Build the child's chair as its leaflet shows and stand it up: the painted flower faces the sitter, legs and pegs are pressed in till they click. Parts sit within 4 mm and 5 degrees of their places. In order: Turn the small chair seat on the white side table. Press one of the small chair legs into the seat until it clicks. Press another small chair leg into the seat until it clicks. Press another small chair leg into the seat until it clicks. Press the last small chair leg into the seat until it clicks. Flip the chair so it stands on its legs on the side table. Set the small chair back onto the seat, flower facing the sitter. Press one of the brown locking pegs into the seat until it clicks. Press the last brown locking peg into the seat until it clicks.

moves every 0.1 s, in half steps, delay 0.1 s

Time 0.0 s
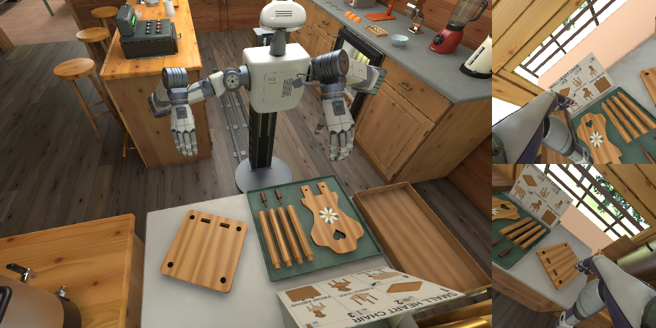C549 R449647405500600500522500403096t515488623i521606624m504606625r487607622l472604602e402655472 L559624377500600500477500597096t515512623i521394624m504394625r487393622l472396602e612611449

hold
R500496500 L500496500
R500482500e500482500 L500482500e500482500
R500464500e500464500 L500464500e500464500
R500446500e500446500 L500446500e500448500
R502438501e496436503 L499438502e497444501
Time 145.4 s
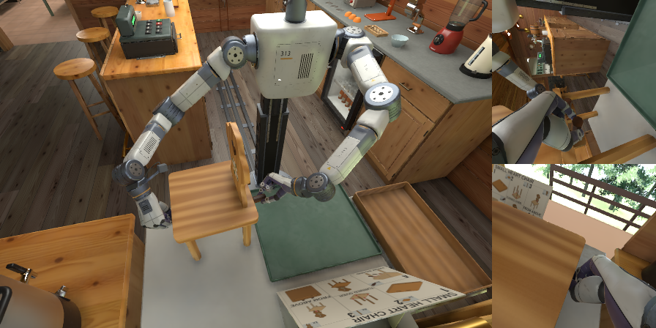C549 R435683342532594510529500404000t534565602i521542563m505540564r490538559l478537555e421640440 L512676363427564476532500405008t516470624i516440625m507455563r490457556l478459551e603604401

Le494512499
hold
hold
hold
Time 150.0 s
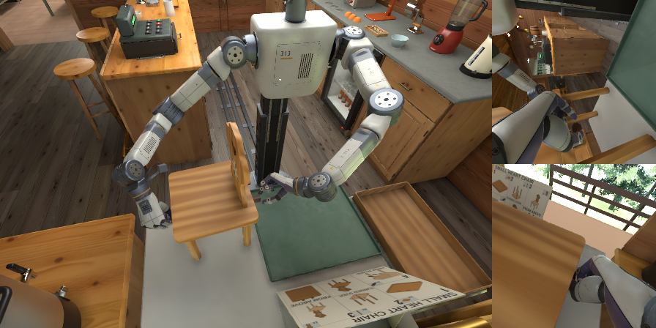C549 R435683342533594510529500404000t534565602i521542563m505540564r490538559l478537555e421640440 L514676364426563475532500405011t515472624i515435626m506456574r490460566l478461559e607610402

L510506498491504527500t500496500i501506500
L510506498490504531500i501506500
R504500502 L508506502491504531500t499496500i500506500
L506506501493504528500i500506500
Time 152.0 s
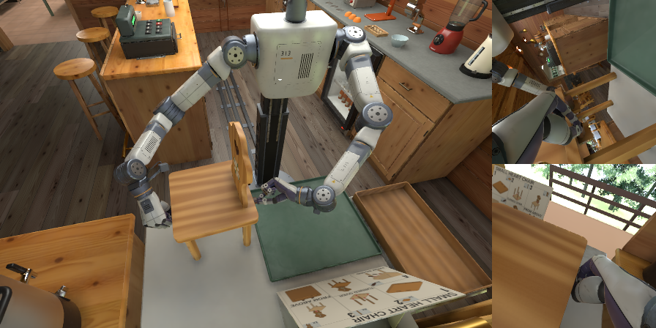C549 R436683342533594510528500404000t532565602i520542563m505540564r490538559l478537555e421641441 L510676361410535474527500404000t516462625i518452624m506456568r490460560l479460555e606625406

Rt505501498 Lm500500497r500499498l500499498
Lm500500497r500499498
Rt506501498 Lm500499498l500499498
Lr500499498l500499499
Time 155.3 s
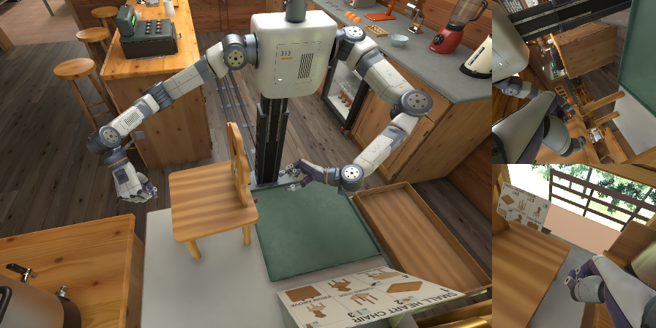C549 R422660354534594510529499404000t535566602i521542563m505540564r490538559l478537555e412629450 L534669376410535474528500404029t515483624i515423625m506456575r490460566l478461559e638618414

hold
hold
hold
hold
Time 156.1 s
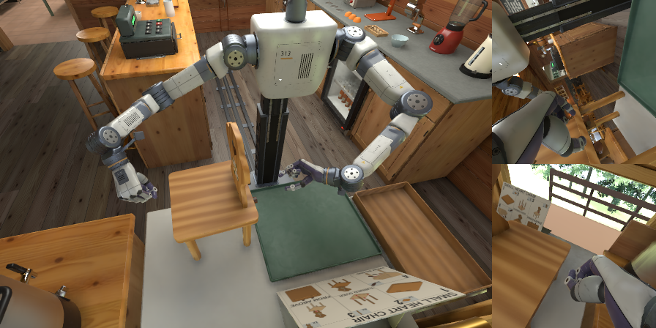C549 R421660354534594510529500404000t535566602i521542563m505540564r490538559l478537555e412629450 L534669376410535474528500404028t515483624i515423625m506456575r490460566l478461559e637618414

hold
hold
hold
hold
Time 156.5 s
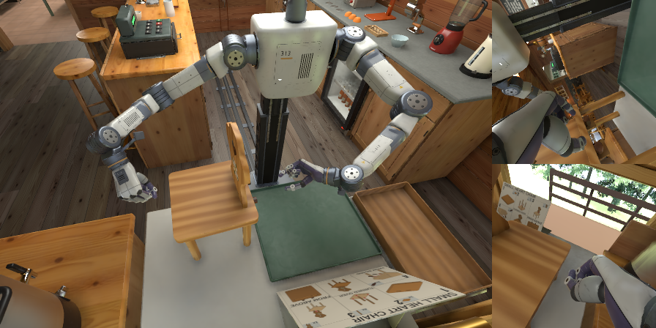C549 R422660354534594510529500404000t535566602i521542563m505540564r490538559l478537555e412629450 L534669376410535474528500404028t515483624i515423625m506456575r490460566l478461559e637618414

done
